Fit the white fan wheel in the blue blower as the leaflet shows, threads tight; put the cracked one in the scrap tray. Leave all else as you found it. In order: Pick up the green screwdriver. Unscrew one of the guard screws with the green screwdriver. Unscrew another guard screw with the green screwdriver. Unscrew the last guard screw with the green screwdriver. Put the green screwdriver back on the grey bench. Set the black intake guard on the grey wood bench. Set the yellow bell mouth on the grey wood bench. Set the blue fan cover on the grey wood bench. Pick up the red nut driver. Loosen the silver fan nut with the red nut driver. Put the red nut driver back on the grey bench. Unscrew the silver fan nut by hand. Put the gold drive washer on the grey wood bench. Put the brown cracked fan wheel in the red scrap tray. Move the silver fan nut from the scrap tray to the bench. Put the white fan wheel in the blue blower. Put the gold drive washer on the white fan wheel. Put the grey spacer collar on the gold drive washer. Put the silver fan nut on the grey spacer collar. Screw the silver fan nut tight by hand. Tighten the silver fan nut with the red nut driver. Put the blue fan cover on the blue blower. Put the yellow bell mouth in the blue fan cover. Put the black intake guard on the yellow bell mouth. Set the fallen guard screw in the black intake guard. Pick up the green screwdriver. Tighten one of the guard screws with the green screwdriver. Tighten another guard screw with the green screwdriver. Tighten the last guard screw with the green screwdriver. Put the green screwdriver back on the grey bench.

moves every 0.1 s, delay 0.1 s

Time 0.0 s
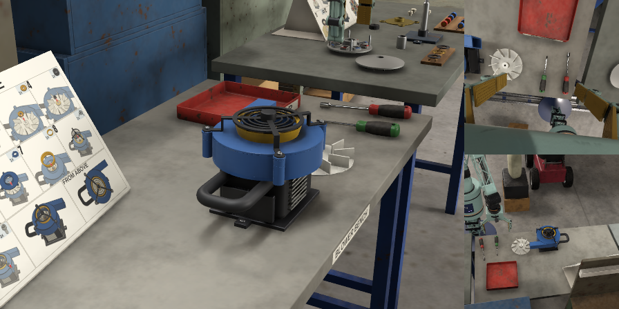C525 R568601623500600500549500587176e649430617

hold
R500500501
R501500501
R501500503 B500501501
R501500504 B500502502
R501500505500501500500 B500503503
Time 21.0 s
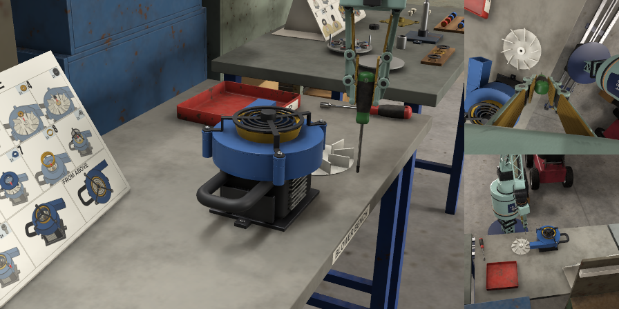C525 R565613560497600494597501475030e625429546

R497489492
hold
R500500500
hold
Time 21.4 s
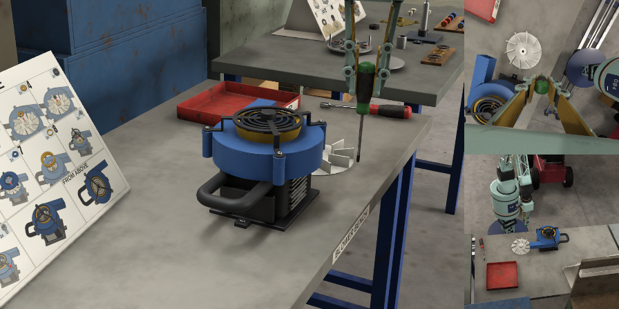C525 R564609557500600500597500475030e629427539

hold
hold
R493486495501512499500
R485471489501525499500
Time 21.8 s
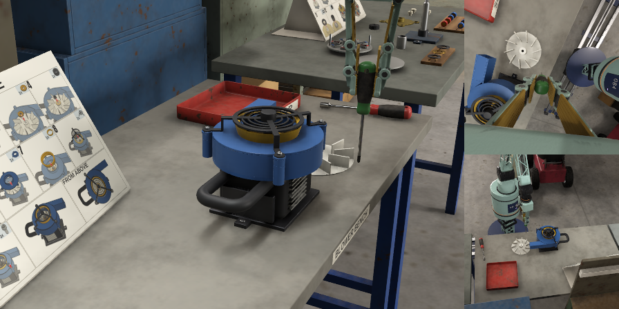C525 R564608557500600499596500474030e629427539

R480458485500533499500
R477456484500536500500
R477455484499538501500
R477455483499539501500
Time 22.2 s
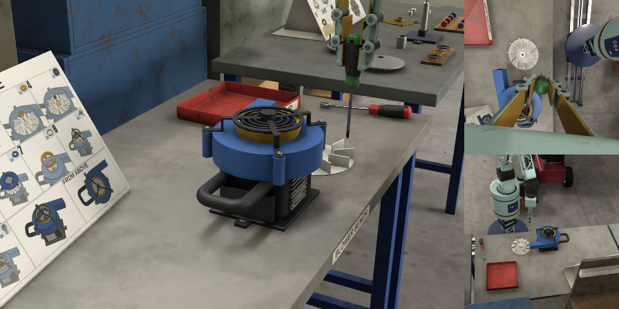C525 R556591551500600501573500432030e636423534

R477460483499538500500
R476467483499538500500
R478481485499534500500
R485499489499525500500
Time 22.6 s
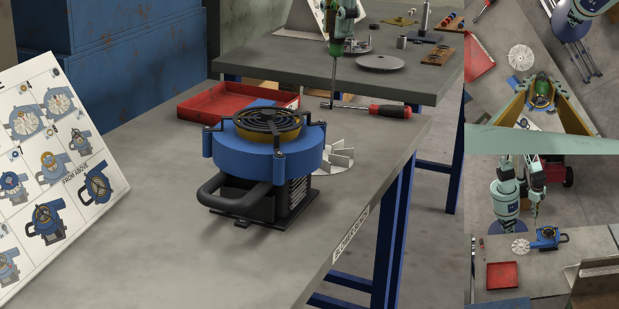C525 R546576544500600501526501403030e641422530

R491512494499514500500
R496510498499506501500
R499503499
hold
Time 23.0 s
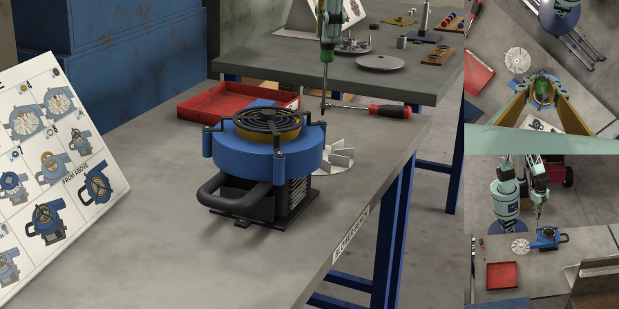C525 R543578542501600500508500400030e636423529

hold
hold
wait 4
R501503500
R501506500
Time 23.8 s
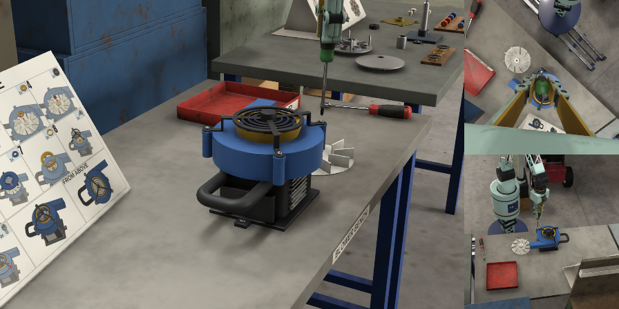C525 R543578542500600500508500400030e637423529

R500507500
R500505500
R500505500
R500504500500497500500
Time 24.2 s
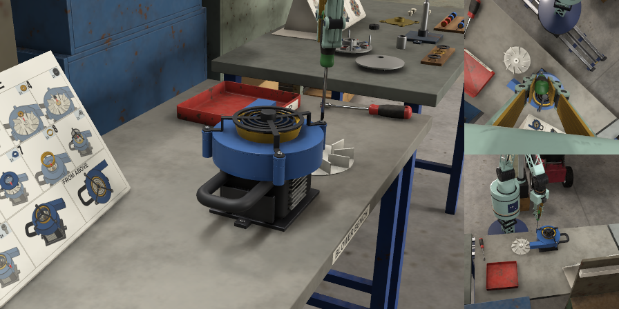C525 R543581542500600500508500400030e635424530

R500504501500483500500
R500504501500467499500
R500504501501459500500
R499504501501457500500
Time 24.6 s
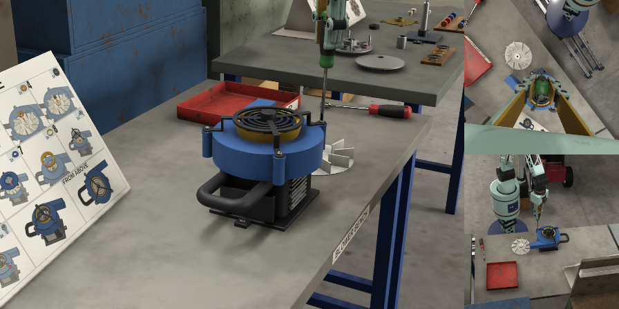C525 R543581542500600500531500405030e635424530

R499504501500457500500
R498504501500457499500
R499504500500457500500
R500503500501457500500
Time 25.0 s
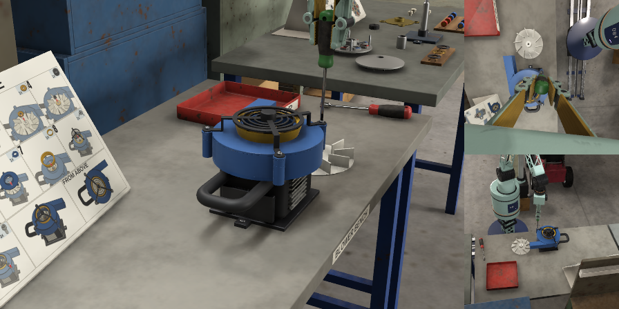C525 R543581543500600500580500441030e634424530

R500502500500457500500
R499502500500457500500
R499502500500457500500
R499502500500457500500
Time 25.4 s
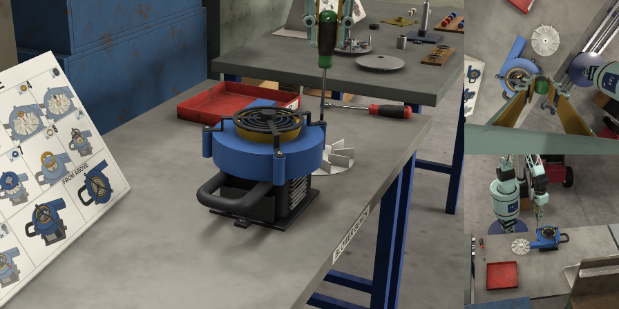C525 R542581543500600500600501499030e635424530

R499502499500457499500
R498502499500458499500
R499502499500458499500
R500502499500458500500
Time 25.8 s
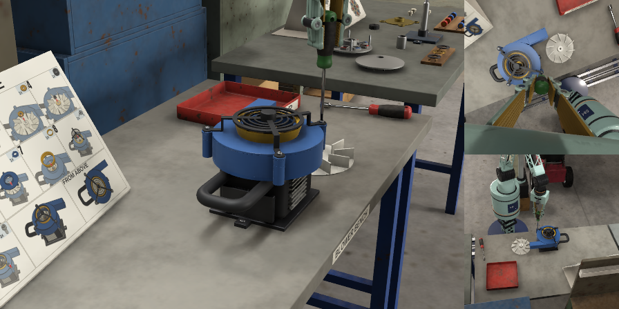C525 R542581542500600500582500557030e634424530

R501502498499457500500
R501502498500457500500
R500502498500457499500
R501502499500457499500
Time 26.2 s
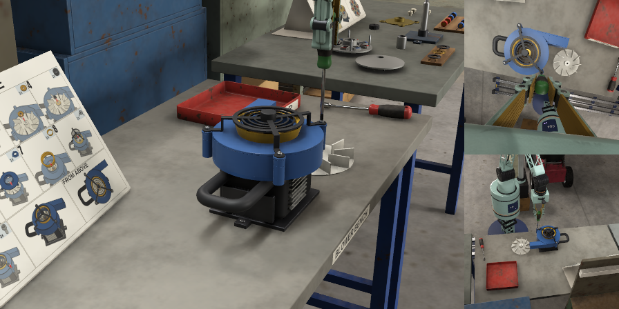C525 R542581542499600500534500594030e634424530

R501502499500457499500
R502503499500457499500
R502503499500457499500
R502503500500457499500
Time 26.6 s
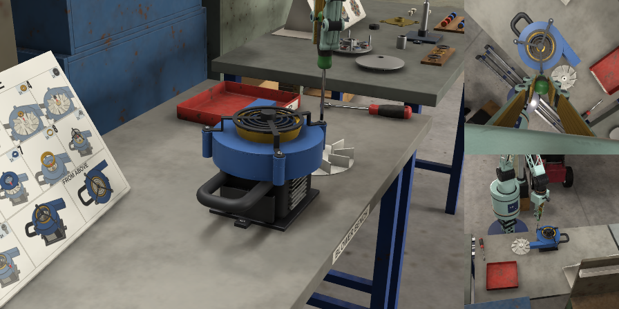C525 R542581542499600500474500596030e635424529

R502503500500457499500
R502503500500457499500
R501503500500457499500
R501503501500457499500
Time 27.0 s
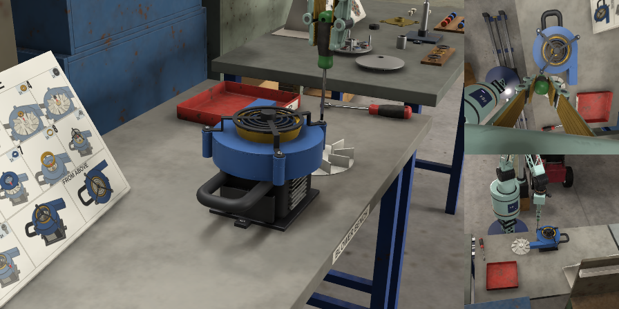C525 R542581542499600500422499563030e635424529

R501503501500457499500
R501503501501457499500
R500503500501457499500
R500503500501457499500
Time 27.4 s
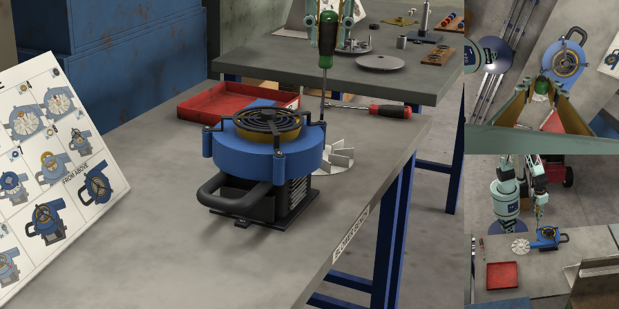C525 R542581542499600499400499506030e635424530

R500503501500457500500
R501503501500457500500
R500503500500457500500
R500503500501457500500
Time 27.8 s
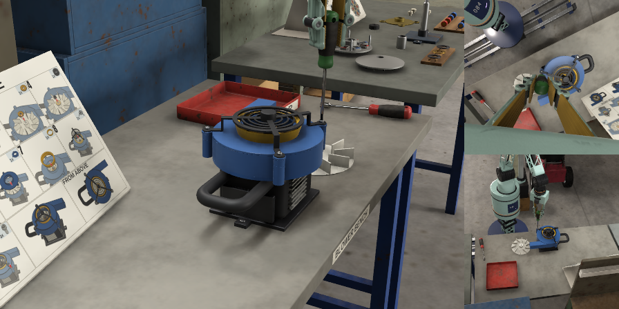C525 R542581542500600499415499447030e635424530

R500503500501457500500
R500503500500462500500
R500503500500478500500
R500503500500492500500
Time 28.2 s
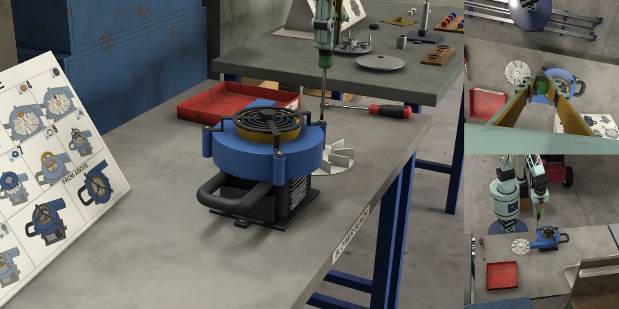C525 R542581542500600500460500408030e635424530

hold
hold
R500497500
R501493500500503500500
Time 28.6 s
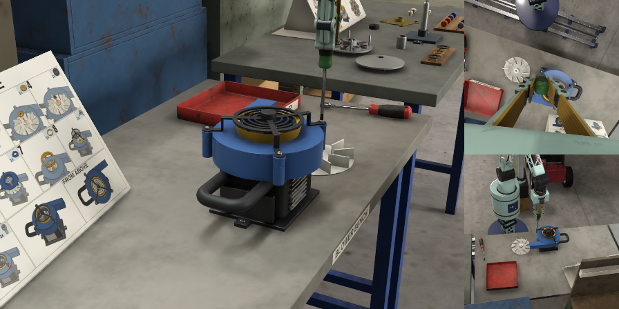C525 R542581542500600500467500406030e635424530

R502493500500517500500
R501497500500533500500
R500500499500541500500
R500499499500542500500
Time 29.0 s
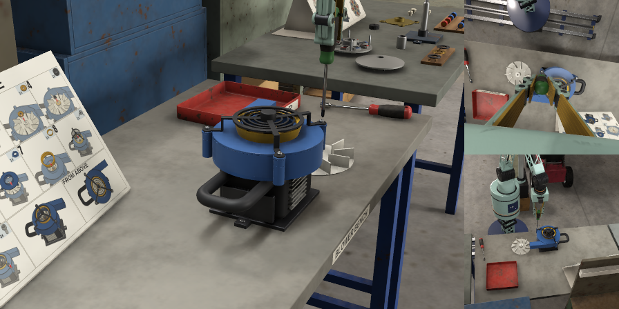C525 R543579542500600500445500416030e636423529

R499499499500541500500
R499500500500541500500
R500500499500542500500
R500500499500542500500
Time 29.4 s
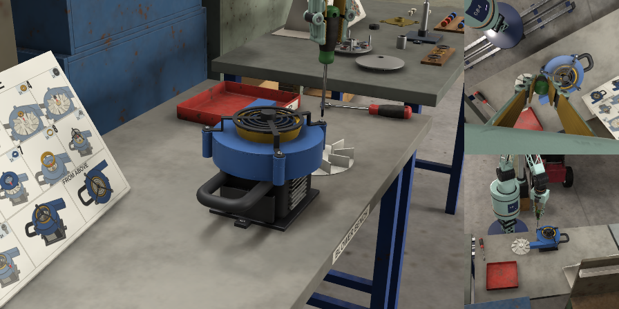C525 R543579542500600500407500463030e636423529

R500500499500542500500
R499500500500542500500
R499500500500541500500
R499500500500542500500
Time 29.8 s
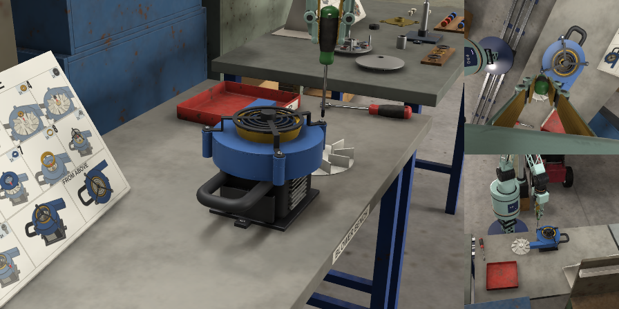C525 R543579541500600500403500523030e636423529

R499500500499542500500
R500499500499542500500
R500499500500542500500
R499500500500542500500
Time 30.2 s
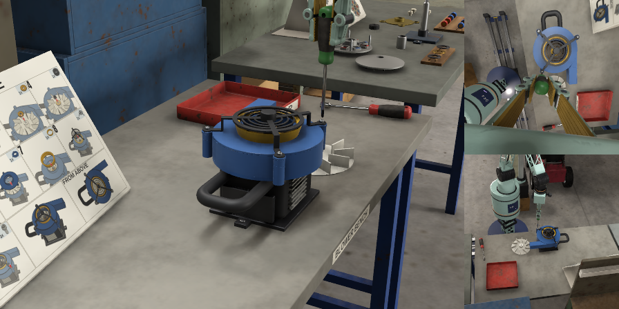C525 R542579541500600500434500575030e636423529

R499500500500542500500
R499500500500542500500
R500500500500542500500
R500500501500542500500
